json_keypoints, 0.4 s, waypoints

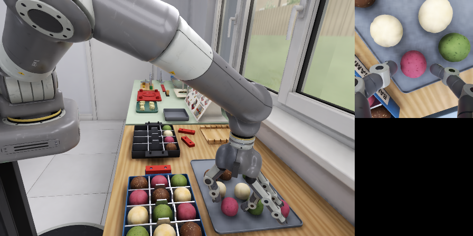R 527 -318 46, 1 0 -100, 69 -72 1, 54, tips 0 -40 176, 30 122 160, 0 37 178, -30 125 157. Base. Camera 182 -659 462, 40 84 -37, 91 -42 5
{"arm": {"points": [525.2, -317.2, 166.1, 501.1, -291.2, 45.7, 552.2, -344.4, 46.5], "thumb": [0.0, -39.6, 175.8], "index": [30.3, 121.8, 159.6], "middle": [0.0, 37.4, 177.7], "ring": [-30.3, 124.7, 157.0]}, "base": [0.0, 0.0, 0.000]}

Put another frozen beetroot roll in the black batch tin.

{"arm": {"points": [526.0, -317.2, 166.1, 506.8, -297.4, 45.9, 546.5, -338.2, 46.3], "thumb": [0.0, -27.7, 175.8], "index": [30.3, 124.9, 156.6], "middle": [0.0, 26.4, 177.7], "ring": [-30.3, 123.9, 157.9]}, "base": [-0.1, 0.0, 0.000]}
